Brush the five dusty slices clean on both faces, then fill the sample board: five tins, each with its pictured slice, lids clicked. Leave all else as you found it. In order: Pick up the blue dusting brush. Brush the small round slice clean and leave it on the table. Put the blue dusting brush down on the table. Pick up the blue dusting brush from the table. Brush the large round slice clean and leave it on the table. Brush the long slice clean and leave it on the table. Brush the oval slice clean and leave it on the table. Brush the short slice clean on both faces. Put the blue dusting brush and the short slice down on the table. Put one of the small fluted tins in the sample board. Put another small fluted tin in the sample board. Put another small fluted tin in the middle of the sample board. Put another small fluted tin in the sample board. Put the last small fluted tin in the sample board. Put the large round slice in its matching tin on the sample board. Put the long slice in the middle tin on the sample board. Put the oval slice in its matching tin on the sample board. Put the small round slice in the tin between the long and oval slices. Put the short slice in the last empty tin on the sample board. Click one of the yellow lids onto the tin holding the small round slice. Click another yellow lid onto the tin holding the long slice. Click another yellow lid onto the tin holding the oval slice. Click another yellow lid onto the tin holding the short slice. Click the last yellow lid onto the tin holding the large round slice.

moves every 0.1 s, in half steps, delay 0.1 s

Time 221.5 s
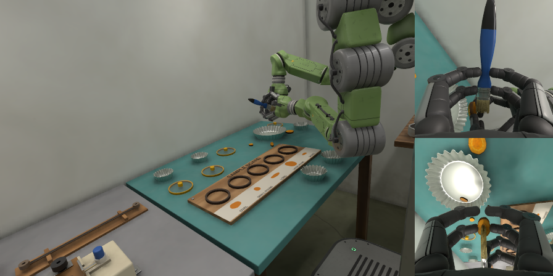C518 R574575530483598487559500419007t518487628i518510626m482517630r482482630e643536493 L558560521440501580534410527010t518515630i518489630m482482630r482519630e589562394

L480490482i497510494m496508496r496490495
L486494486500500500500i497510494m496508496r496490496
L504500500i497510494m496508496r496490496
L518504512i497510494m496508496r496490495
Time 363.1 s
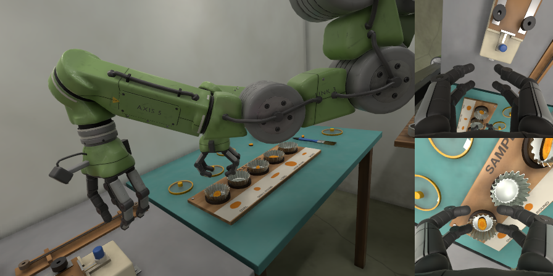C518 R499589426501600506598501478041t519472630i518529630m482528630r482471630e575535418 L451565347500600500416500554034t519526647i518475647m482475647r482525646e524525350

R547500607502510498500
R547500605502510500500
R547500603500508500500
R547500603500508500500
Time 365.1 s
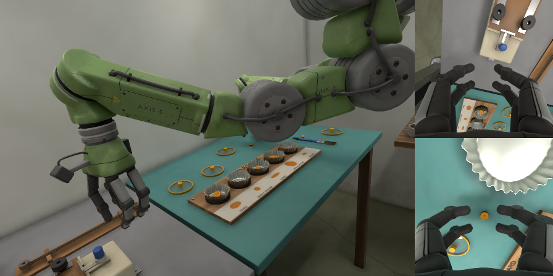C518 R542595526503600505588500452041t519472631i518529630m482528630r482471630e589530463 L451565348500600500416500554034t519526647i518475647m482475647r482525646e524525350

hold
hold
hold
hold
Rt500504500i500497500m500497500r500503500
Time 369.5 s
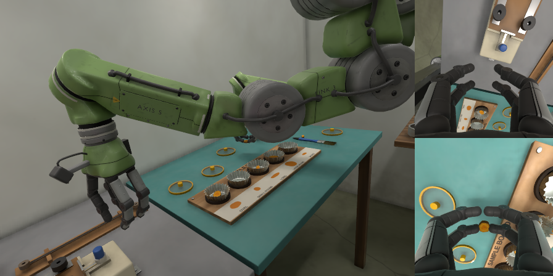C518 R532590491503600505585501447002t518490627i518508626m482516629r482484629e592538444 L451565347500600500416500554034t519526647i518475647m482475647r482525646e524525350

R473500398
R473500396
R473500396500498500500
R471498398
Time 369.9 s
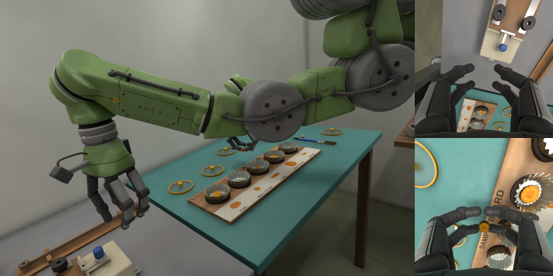C518 R526591469503600505585500448002t518490627i518508626m482516629r482484629e593541434 L451565347500600500416500554034t519526647i518475647m482475647r482525646e524525350

R471498398
R473500398
R475500398
R475504404498498500500
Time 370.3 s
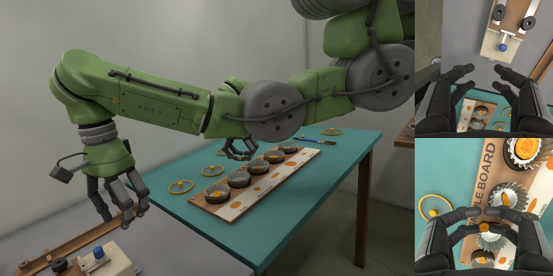C518 R519590447503600506586501448002t518490627i518508626m482516629r482484629e592542426 L451565347500600500416500554034t519526647i518475647m482475647r482525646e524525350

R479510416
R489524450
R496532482
R502522500
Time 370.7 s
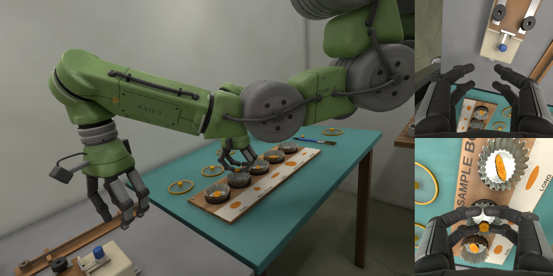C518 R515594433503600506586500449002t518490627i518508626m482516629r482484629e589543421 L451565347500600500416500554034t519526647i518475647m482475647r482525646e524525350

R502506502
hold
hold
Rt500499500i500501500
Rt500496501i500505502m500496498r500504498
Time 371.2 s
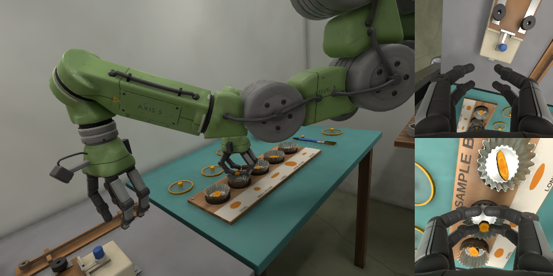C518 R515596433503600505586500449002t518490627i518508626m482516629r482484629e589544421 L451565347500600500416500554034t519526647i518475647m482475647r482525646e524525350

Rt500489503i500513503m500504500r500496500
Rt500486503i500517504m500510501r500490501
Rt500488502i500514503m500511501r500489501
Rr500492501
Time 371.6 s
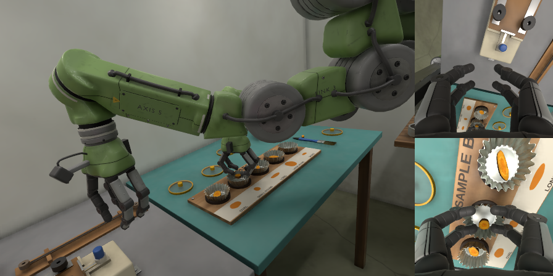C518 R515596433503600505586500449027t518477630i518521630m482521630r482479630e589544421 L451565347500600500416500554034t519526647i518475647m482475647r482525646e524525350

Rm500504501r500497501
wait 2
Rm500499500
R504494502
R508474506
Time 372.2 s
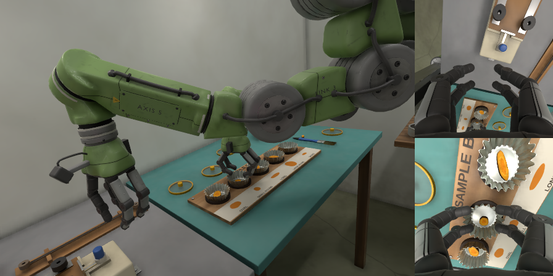C518 R515596433503600505586500449037t518473631i518526631m482527631r482473631e589544421 L451565347500600500416500554034t519526647i518475647m482475647r482525646e524525350

R518454514
R542462541
R567484567 L504498500
R579498581
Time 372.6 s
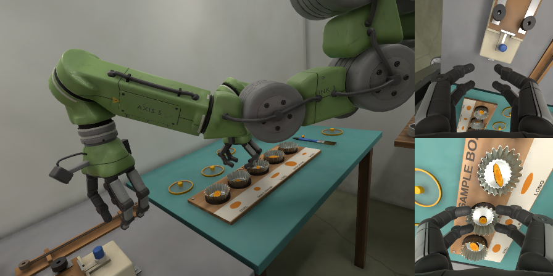C518 R519590437502600505586501449037t518473631i518526631m482526631r482474631e592542422 L451565347500600500416500554034t519526647i518475647m482475647r482525646e524525350

R581502583
R581502581500498498500
R581502581
R579500583
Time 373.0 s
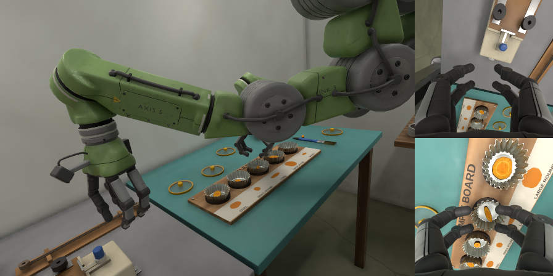C518 R535590454502600505586500449037t518473631i518526631m482526631r482474631e604544425 L451565347500600500416500554034t519526647i518475647m482475647r482525646e524525350

R581500583
R581500583502498500500
R581502583
R581502583
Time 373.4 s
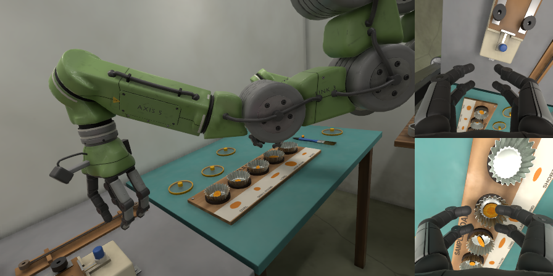C518 R551590471502600505587500450037t518473631i518526631m482526631r482474631e613544427 L451565347500600500416500554034t519526647i518475647m482475647r482525646e524525350

R581500583
R581502581
R581502583
R579500583502498498500
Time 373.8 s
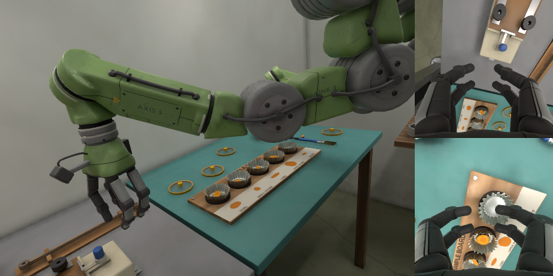C518 R568590488502600505587501451037t518473631i518526631m482526631r482474631e617544429 L451565347500600500416500554034t519526647i518475647m482475647r482525646e524525350

R581500583
R579500581
R579500581
R579500583
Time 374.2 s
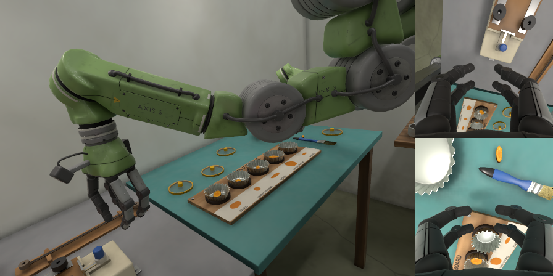C518 R584590506502600505587500451037t518473631i518526631m482526631r482474631e618543436 L451565347500600500416500554034t519526647i518475647m482475647r482525646e524525350

R579504581500498500500
R573516575
R563528563e509492542 Le500502500
R540524540
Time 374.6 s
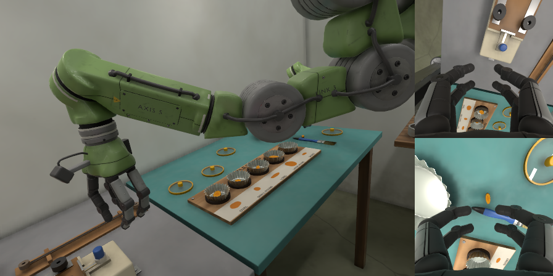C518 R600592522502600504588500452037t518473631i518526631m482526631r482474631e619541446 L451565347500600500416500554034t519526647i518475647m482475647r482525646e524525350

R520512518
R506504504
hold
hold
